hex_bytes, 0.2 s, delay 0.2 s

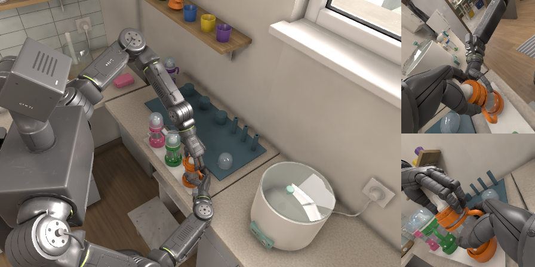R 17 956 721, -64 14 76, 77 0 64, 51, tips 13 8 105, 18 72 105, 4 72 105, -10 72 102, -23 69 92. L 15 907 723, 0 100 2, -61 -1 79, 53, tips 12 -6 105, 20 -71 105, 6 -72 105, -8 -34 48, -18 -33 44. Base. Camera 1028, 4 72 69, 100 -5 0

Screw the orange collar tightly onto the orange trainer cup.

8008008008008008008C58008008008008008008008008008008008008008008008028057FA808813CC9871800800800800800800800800800800800800800800800800800800
